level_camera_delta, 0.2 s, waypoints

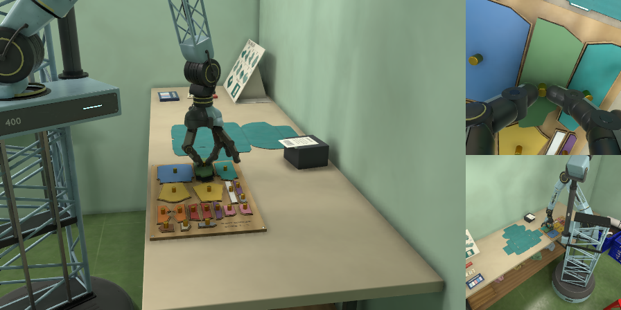R -90 534 1355, 0 100 0, 92 0 40, 7, tips 0 -18 175, 30 97 175, 0 13 178, -30 98 175. Base. Camera 582, 0 36 93, 100 0 0

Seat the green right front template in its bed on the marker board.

R502507500500500500493t500504499i500504499m500494498r500503498 B500500500
